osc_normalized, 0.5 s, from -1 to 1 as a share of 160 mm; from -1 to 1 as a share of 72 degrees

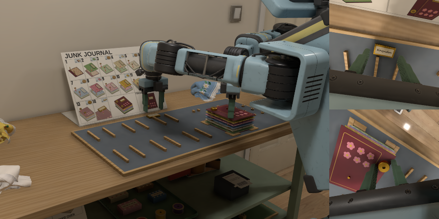R 369 97 85, 0 0 -100, -69 72 0, 32. L 655 244 54, -2 0 -100, -6 -100 0, 62. Base. Camera -486 1040 514, 76 -57 -32, -59 -81 3

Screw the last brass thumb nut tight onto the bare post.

[0.000, 0.000, 0.000, -0.004, -0.002, 0.829, 0.42, 0.000, 0.000, 0.000, 0.000, 0.000, 0.000, -0.14, 0.000, 0.000, 0.000]
